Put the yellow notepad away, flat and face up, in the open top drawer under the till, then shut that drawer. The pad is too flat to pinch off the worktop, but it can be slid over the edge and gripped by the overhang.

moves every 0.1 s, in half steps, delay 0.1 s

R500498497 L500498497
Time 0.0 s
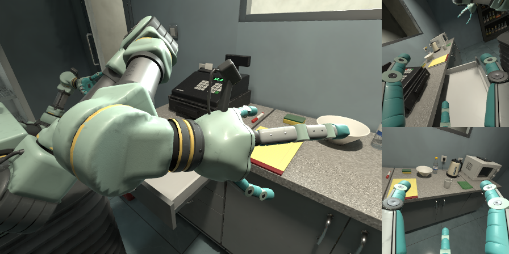C529 R533541315587529539530529409142t500418647i571541647m429541647e479509359 L395566472589507454454495411142t500582647i571459647m429459647e317611456

hold
R501500494
R501502492498500504500
R502504486496500505500
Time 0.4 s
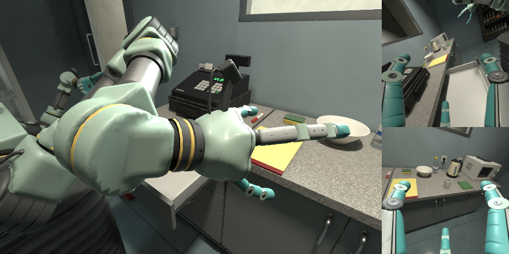C529 R533541315587529539530529409142t500418647i571541647m429541647e479510359 L396566472589507454454495411142t500582647i571459647m429459647e317611456

R504504482493502507500 L499496496
R504506478491502511500e521526502
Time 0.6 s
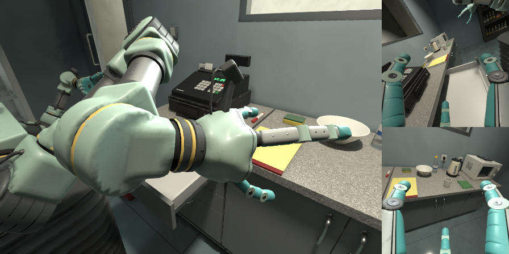C529 R533541314587531539530529409142t500418647i571541647m429541647e479510359 L396566472589507454454495411142t500582647i571459647m429459647e317611456

R506508474488504514500e528534502
R505510469487504517500e532536499
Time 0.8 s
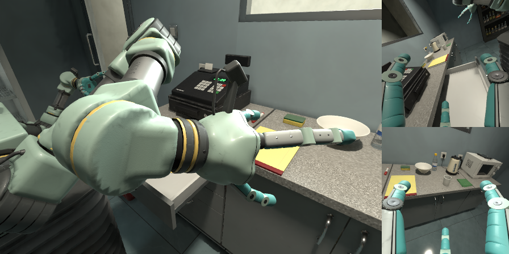C529 R534542312586534537529527408142t500418647i571541647m429541647e481511359 L395566472589507454454495411142t500582647i571459647m429459647e317611456

R506512464484504519500e532534497
R505512459481506521500e534540495
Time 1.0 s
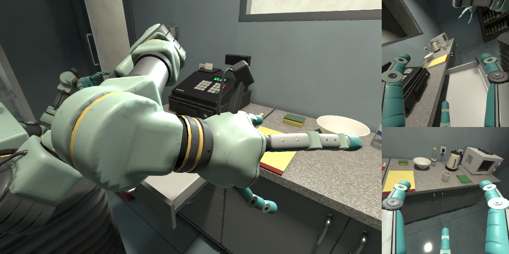C529 R534543310585540535526525407142t500418647i571541647m429541647e483513358 L395566472589507454454495411142t500582647i571459647m429459647e317611456

R503512453479508525500e539546492
R502512449476510528500e543552491
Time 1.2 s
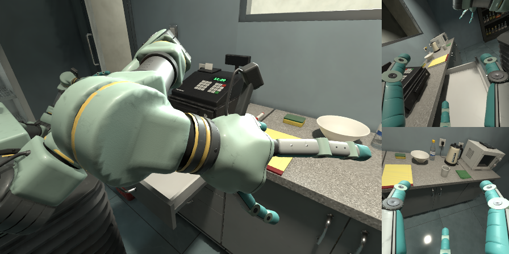C529 R534544307582547531524521405142t500418647i571541647m429541647e486516357 L396566472589507454454495411142t500582647i571459647m429459647e317611456

R499512444473512532500e545556487
R495508439471516536500e545558484
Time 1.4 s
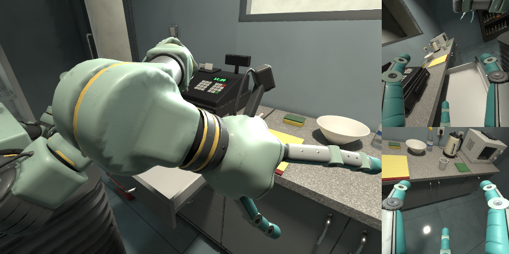C529 R535546302579556525519516403142t500418647i571541647m429541647e489520356 L395566472589507454454495411142t500582647i571459647m429459647e317611456

R488506435468520538500e545562480
R484500433463524541500e545568477
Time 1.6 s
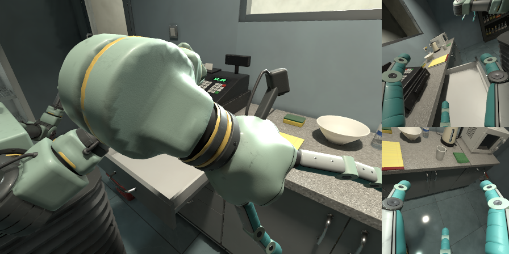C529 R534547297574566517514509401142t500418647i571541647m429541647e493524354 L396566472589507454454495411142t500582647i571459647m429459647e317611456

R477496430460528544500e546574474
R474486430457532546500e545574467
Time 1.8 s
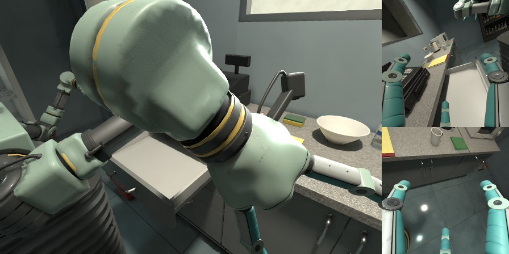C529 R533548291566575505507500400142t500418647i571541647m429541647e497529352 L396566472589507454454495411142t500582647i571459647m429459647e317611456

R468478432454538548500e545578463
R462468437448544550500e541580461
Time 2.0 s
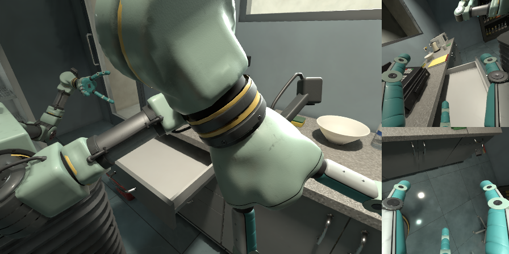C529 R530547285554583489498488401142t500418647i571541647m429541647e501535349 L396566472589507454454495411142t500582647i571459647m429459647e317611456

R456456443443550551500e539582455
R453444455439556552500e535582450 L499498498
